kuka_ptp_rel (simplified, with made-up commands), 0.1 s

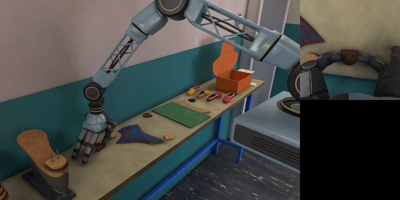R joints -18 62 15 84 -22 37 -63, 730 358 809, 0 1 -100, -27 96 0, 43, tips 0 -36 159, 30 120 161, 0 30 159, -30 119 162. Torso joints 591. Camera -156 871 1468, 67 -63 -39, -68 -74 1

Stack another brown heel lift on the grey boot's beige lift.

PTP_REL {A1 -0.10, A2 -0.73, A3 -0.08, A4 0.26, A5 0.45, A6 0.44, A7 0.76}
GRIP(27.6)
SET_index({index_x 0.0, index_y -2.9, index_z 2.0})
SET_ring({ring_x 0.0, ring_y -1.3, ring_z 1.0})
